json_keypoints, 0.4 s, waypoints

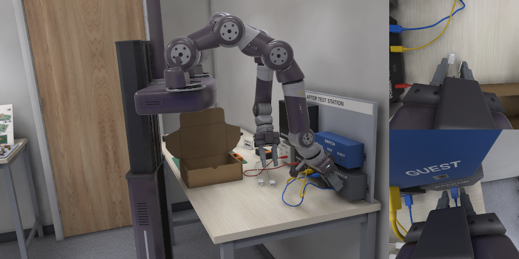R 543 -143 58, 53 20 -82, 34 -94 -1, 29. L 343 18 84, 7 -45 -89, -99 -17 1, 35. Base. Camera 218 -1294 540, -12 97 -22, 99 11 -7
{"right": {"points": [479.0, -166.8, 156.9, 534.4, -120.0, 58.2, 551.1, -165.7, 57.9]}, "left": {"points": [334.2, 72.4, 190.5, 315.2, 13.4, 84.1, 369.8, 22.6, 83.6]}, "base": [0.0, 0.0, 0.000]}

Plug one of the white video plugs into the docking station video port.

{"right": {"points": [468.1, -169.9, 179.9, 524.3, -123.3, 81.6, 540.8, -169.1, 81.3]}, "left": {"points": [344.9, 64.9, 140.3, 323.5, 6.4, 33.9, 379.0, 13.7, 33.5]}, "base": [0.3, 0.1, 0.000]}
